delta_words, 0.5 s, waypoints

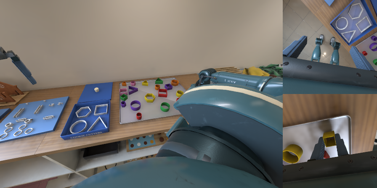R 344 447 438, 1 100 0, 23 0 -97, 27. L -385 156 211, 0 100 0, 70 0 72, 110. Base. Head -46 40. Camera 479, 0 64 77, 100 0 0

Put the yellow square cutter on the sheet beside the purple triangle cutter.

R left 28 up 47 away 9 ccw 2 close 4 L right 0 B500500500
